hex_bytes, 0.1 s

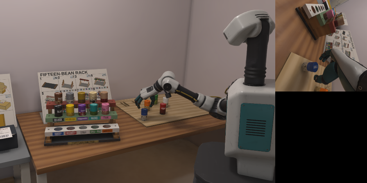R 64 511 1453, -9 88 46, -98 0 -19, 56, tips 15 11 125, 23 82 125, 6 82 125, -10 40 66, -21 39 60. Base. Camera 612, 1 28 96, 100 -4 0

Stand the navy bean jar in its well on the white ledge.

8367FD86C8008008006F37FF8188008007D98008017E7800800800800800800800800800800
